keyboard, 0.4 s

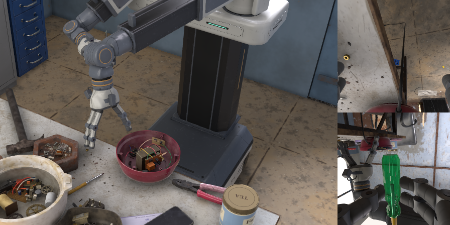R -156 875 1439, 56 0 -83, 83 -1 56, 15, tips 0 -18 146, 12 15 145, -12 15 145. L -119 945 1146, 14 95 -28, 71 10 70, 126, tips 0 75 146, 12 -74 147, -12 -74 146. Camera 1753, 4 60 80, 100 -6 0

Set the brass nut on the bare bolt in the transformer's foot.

R> x15 L> f6 w1
